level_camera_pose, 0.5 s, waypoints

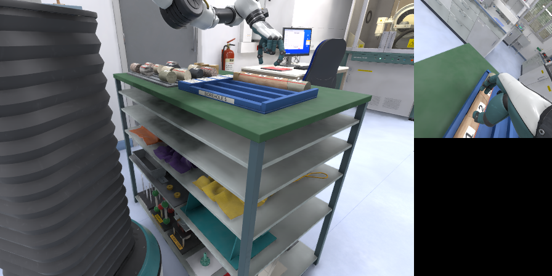R 235 77 879, 0 100 0, 73 0 -68, 51, tips 15 14 124, 24 80 125, 6 79 125, -10 41 66, -22 39 60. Base. Camera 1060, 0 41 91, 100 -1 0
R559519470500600500573500432051t500500500i500500500m500500500r500500500l500500500 B500500500

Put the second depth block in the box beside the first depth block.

R559519470500600500573500432050i501500500l501501499 B585614560
